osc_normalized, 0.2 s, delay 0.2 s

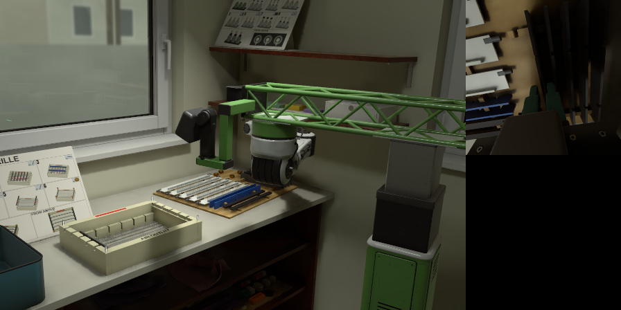R 676 -568 63, 0 0 -100, -9 -100 0, 14. Base. Camera -322 1280 678, 51 -82 -25, -84 -54 3

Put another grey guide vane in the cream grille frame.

[-0.006, -0.002, -0.069, 0.000, 0.000, 0.000, 0.70, 0.000, 0.000, 0.000]
